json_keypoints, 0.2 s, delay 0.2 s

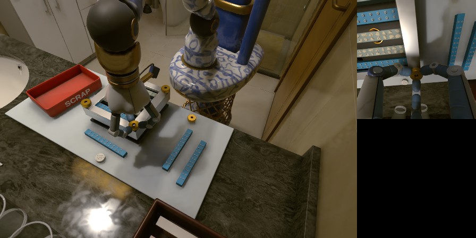R 551 146 81, 1 0 -100, 40 92 0, 20, tips 0 -19 132, 17 7 132, -15 8 132. Camera 722 414 481, -51 -39 -77, -65 76 4
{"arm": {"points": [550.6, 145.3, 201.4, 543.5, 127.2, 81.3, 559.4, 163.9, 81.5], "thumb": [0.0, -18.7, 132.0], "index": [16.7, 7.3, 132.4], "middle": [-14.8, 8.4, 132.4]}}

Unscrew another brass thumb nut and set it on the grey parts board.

{"arm": {"points": [551.7, 144.9, 202.2, 559.0, 134.5, 82.2, 546.0, 156.4, 82.2], "thumb": [0.0, -10.2, 127.2], "index": [3.0, 1.8, 123.6], "middle": [-0.7, 1.9, 122.1]}}
